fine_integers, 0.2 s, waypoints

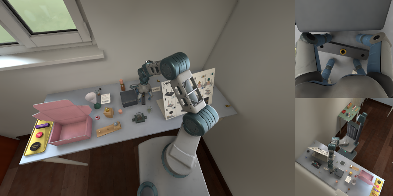R 561 135 820, -1 5 -100, 82 -58 -4, 92, tips 0 -56 158, 55 0 158, 0 55 158, -55 0 157. Base. Head -6 54. Camera 12 156 1555, 58 -6 -81, -10 -100 0
56091,13481,81981,-27451,-14176,-203,9184,0,-5563,15757,5493,0,15766,0,5521,15755,-5549,0,15730,0,0,0,-982,9501

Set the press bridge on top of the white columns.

56092,13484,81972,-27448,-14175,-201,8257,0,-5063,15757,4993,0,15767,0,5020,15755,-5049,0,15730,-20,0,-2,-982,9499
